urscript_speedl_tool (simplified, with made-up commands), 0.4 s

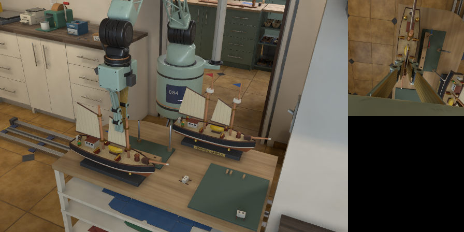R -170 600 993, 0 100 0, 43 0 90, 13. Base. Camera 1635, 2 49 87, 100 -4 0

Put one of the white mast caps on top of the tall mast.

speedl(in_tool([0.000, -0.001, -0.088, 0.00, 0.00, 0.00]), a=5)
rq_move(212)
set_base([0.000, 0.000, 0.000])
